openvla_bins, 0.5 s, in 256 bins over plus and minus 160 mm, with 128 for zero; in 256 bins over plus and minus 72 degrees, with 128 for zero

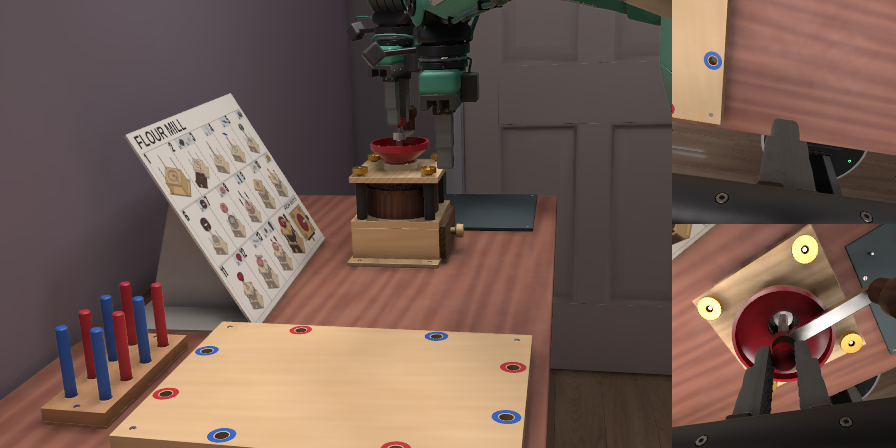R 106 -183 1467, 5 96 27, 56 -26 78, 18. L 146 -86 1148, 6 96 26, 25 -27 93, 0. Base. Camera 1253, -6 -96 -26

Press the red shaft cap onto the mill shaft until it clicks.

129 134 129 128 128 128 1 128 128 128 128 128 128 0 128 128 128
